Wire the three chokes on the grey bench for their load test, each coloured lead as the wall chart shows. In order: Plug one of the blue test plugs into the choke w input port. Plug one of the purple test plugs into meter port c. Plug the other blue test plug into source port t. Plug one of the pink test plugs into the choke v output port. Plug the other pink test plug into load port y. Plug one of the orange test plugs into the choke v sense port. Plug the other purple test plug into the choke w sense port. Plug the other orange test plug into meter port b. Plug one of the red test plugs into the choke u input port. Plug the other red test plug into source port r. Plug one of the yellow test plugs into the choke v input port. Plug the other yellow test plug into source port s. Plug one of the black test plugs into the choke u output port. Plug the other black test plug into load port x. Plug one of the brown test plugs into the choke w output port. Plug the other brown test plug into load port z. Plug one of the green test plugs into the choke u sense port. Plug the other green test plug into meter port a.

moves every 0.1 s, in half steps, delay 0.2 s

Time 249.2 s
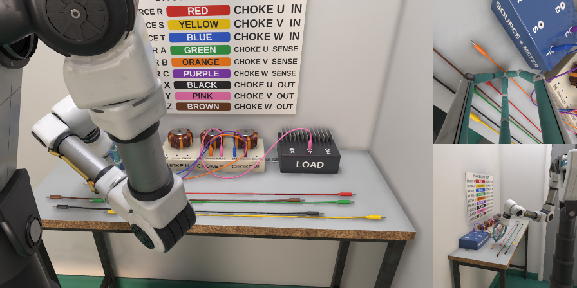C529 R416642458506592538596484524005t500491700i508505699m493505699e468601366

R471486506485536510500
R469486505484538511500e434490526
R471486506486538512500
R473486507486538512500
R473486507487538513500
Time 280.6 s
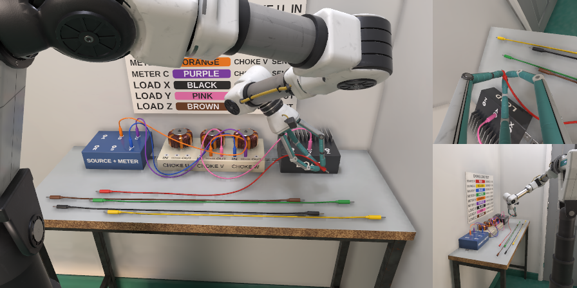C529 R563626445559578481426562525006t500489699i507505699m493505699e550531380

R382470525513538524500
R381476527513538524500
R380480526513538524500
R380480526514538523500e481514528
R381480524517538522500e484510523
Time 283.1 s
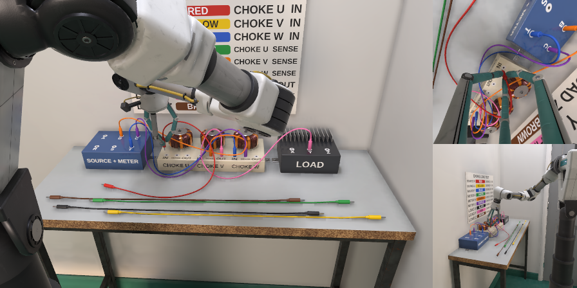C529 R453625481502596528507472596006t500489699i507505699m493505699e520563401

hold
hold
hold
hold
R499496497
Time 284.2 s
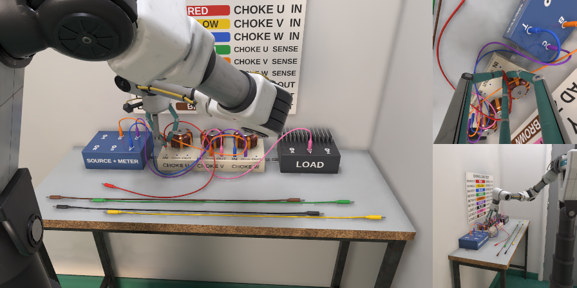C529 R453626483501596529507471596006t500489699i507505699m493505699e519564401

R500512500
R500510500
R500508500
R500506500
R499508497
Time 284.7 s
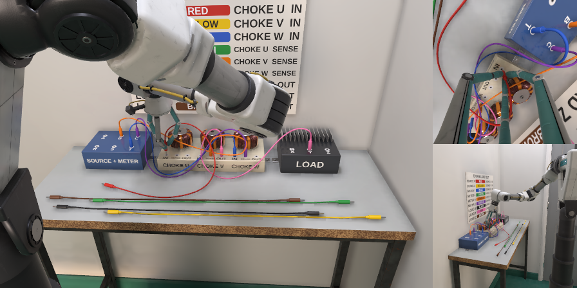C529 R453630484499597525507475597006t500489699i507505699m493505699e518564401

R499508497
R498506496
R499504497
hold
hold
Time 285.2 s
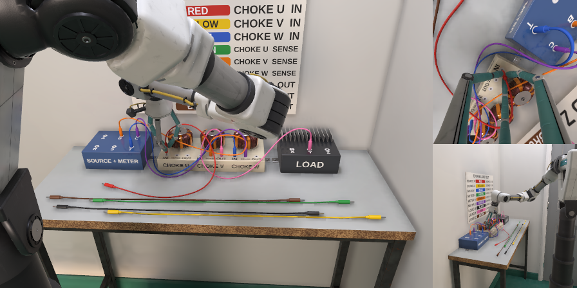C529 R453631484499597525507475597006t500489699i507505699m493505699e518565401

hold
R499506497t500517493i479487490m520488490
R498512496m521488490
R499516495i479486489
R499518495m521487490
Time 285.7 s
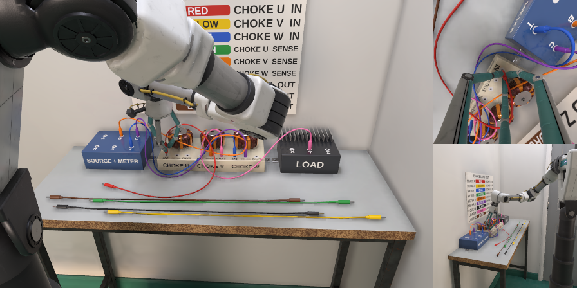C529 R453632484499597525507475597005t500490699i506505699m493505699e518565401

R499518495
R499522495
R499524495
R499526495
R500524496
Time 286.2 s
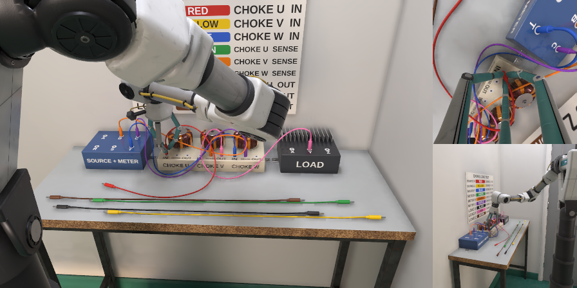C529 R453634484499597526507474596005t500491698i507506699m493506698e518566400

hold
hold
hold
R500510496t500508498i489492496m510492496
R500504496t500499500i500500501m500499500
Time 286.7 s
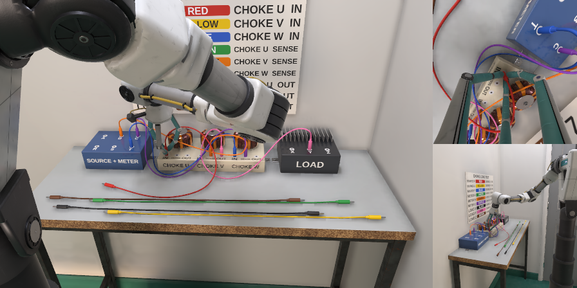C529 R453635483499597526507474596005t500491698i506506698m494507698e517566400

R500500496i501500500m499500500
R500494496t500498500m499500500
R500476496498502499500t500498500i501500499m498500500
R499456495500504500500t500497500i501500499m497500500e511482509
R498440492497510501500t500494501i505502499m493502500
R497434486497518501500i507502500
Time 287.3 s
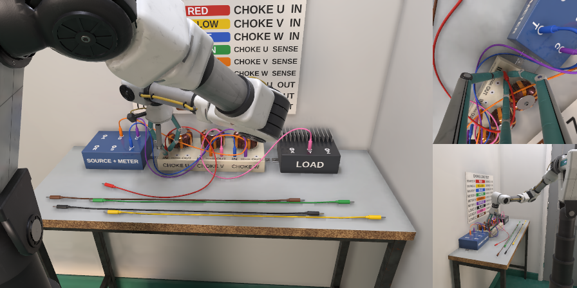C529 R453634483500597525507476597011t500489698i510508699m492508699e518566400

R495434481495528501500t500496501i506501501m495501500
R493438477493536500500t500498501i502500501
R494440475490542501500t500498501
R493442473490544501500
R491448472492544502500m499500501e487494518
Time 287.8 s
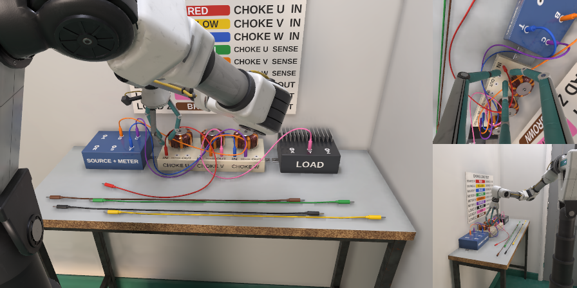C529 R453621480502598522522478595024t500482699i517510699m485510699e518563403

R487456471492544502500e498478522
R479468469491546504500e502466527
R470482468491546504500e504464528
R459496467492546505500e500466528
R455506466492546505500e498470527
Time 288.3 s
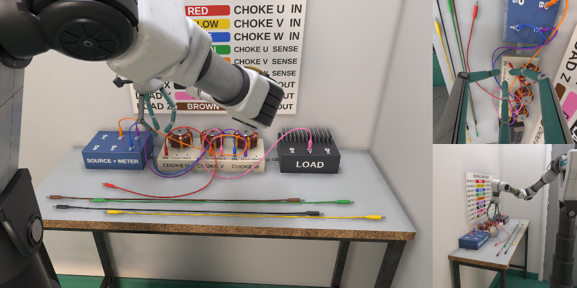C529 R451611474506599514553485583025t500481700i516510700m483510700e515561407

R452510464491546507500e497472524
R452510464493544508500e491484518
R452510464493544508500e486504508
R452510464495546509500e479520499
R450512463495546509500
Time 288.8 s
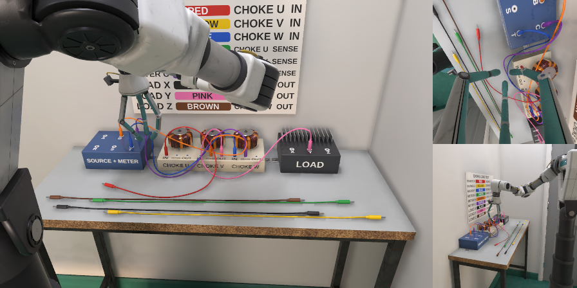C529 R441613466505600506581492558025t500481700i516510700m483510700e513555414

R450512463495546509500
R452512464498544508500
R452510464498544508500
R452512464498546508500
R453514465498546508500
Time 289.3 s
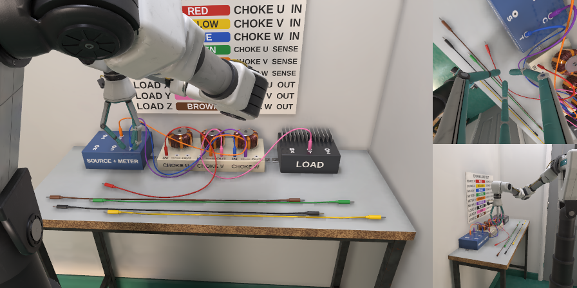C529 R431615459501600501595499530025t500481700i516510700m483510700e508561413

R457520470499546509500
R463526476499544509500
R469536482501544510500e465574442
R474546489501544510500e438604412
R477554491501544510500e416616392
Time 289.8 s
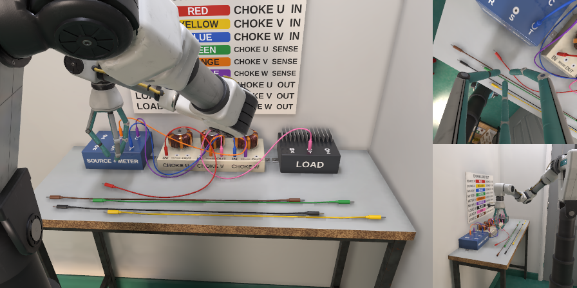C529 R421620452495600501600505496025t500481700i516510700m483510700e503569409

R482554491502544508500e411600391
R485548494503540507500e422578405
R490540494502532504500e434554423
R493524496502520501500e459530452
R495512497503510499500e481514477
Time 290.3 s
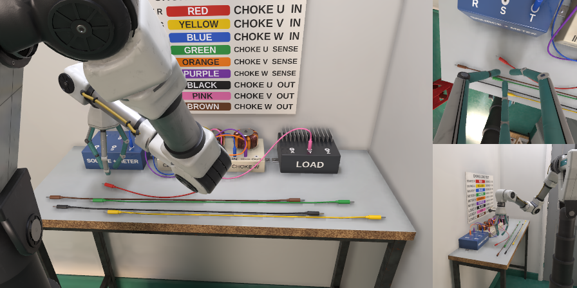C529 R415631451487599504591514461025t500481700i516510700m483510700e483593385

R498502499
hold
hold
Rt500490500i497498500m503498500
hold
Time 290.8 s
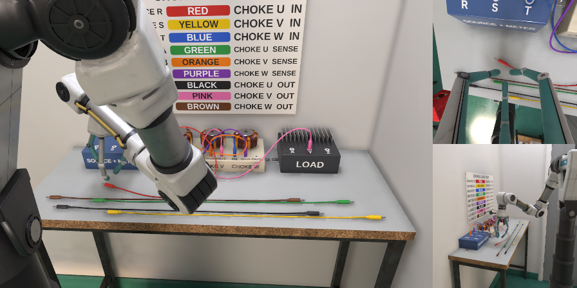C529 R415634451487599506588514456025t500481700i516510700m483510700e481594382

hold
hold
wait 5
R489520510499496495500
R484540523496492491500
R481558528494490487500
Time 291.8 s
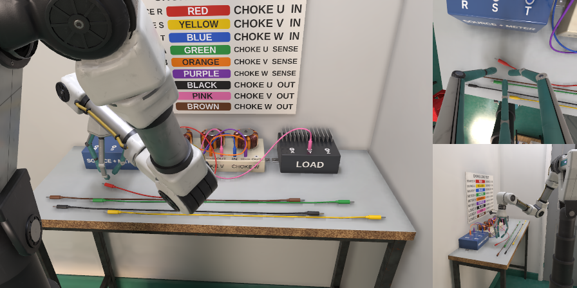C529 R415634451487599506589514456027t500471700i513508699m486508700e481594382

R483558525494492490500
R489548514497494493500
R494534506
R498520499
R499512497
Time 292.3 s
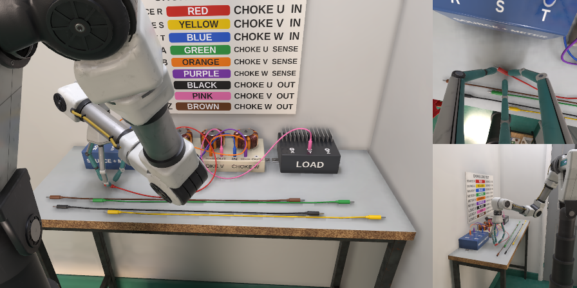C529 R413645456494600502592506460027t500471700i513508699m486508700e476593388

hold
R499502497
Rt500500499
hold
Rt500501499
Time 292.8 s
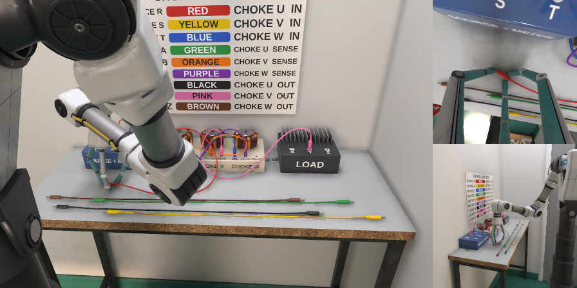C529 R412648456494600502592506461028t500471700i513508699m486508700e476593387

Rt500502500
Rt500502501
Rt500502502
hold
R498500499t500501501
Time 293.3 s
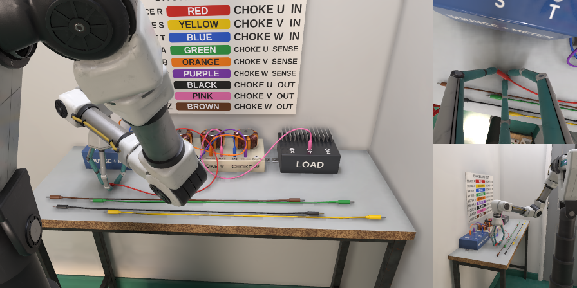C529 R412648456494600502592506461027t500472699i513508699m486508700e476593387

R499502497t500499500
Rt500499499
Rt500498498
Rt500498498
Rt500499498
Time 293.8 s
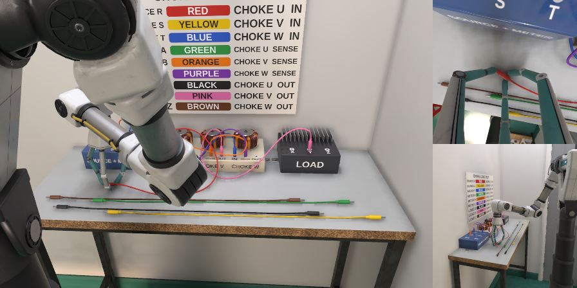C529 R412648456494600502592507461027t500471700i513508699m486508700e476593387

Rt500500499
Rt500502501m500500499
Rt500503503i496498500m506497499
Rt500505503m507496499
Rt500504503i497498500m504498500
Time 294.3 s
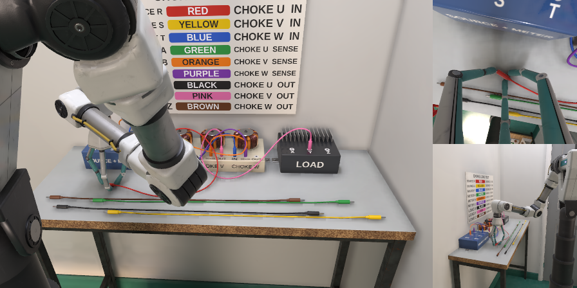C529 R413648456494600502592506461028t500470698i513508699m487508700e476593387

Rt500503502
Rt500501500i497497499m501499500
R499504497t500500497i495496498
Rt500495496i494495498m501498500e506496506
Rt500494496i494496498m502498500
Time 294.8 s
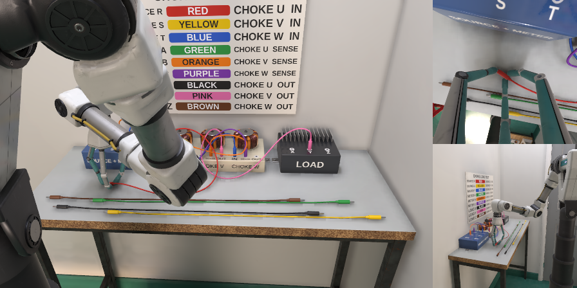C529 R412647456493600502592507461022t500472702i511506700m490506700e476593387

Rt500495497
Rt500501500i496501499m505499499
Rt500504502i498504500m506500498
Ri500507501m507501497
Ri501508501m508501496
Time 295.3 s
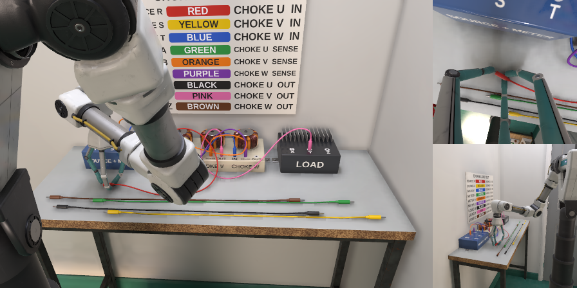C529 R412648456494600502592506461023t500467697i508503699m489505700e476593387

Rt500501501i501506501
R499498497502500501500t500502501i502502500m501500499
R502498497506500510500t500502501i503496500m496499502
R505498496508500518500t500502501i504491500m495499503e521514457
R506498494508500518500i503487499m496500502
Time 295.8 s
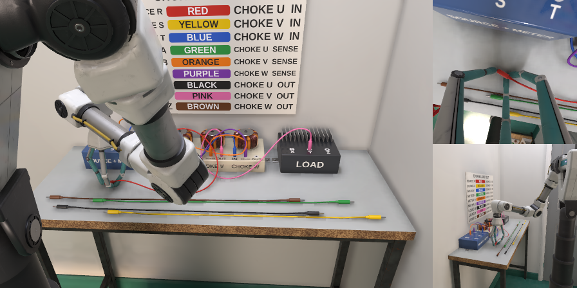C529 R412648456493600502592507461021t500471700i509511700m496506697e477593387

R502498497506500513500t500500499i500490499m498500501e506512466
Rt500499499i497498499
Ri496505500
Rt500499500i497507500
Ri496511501
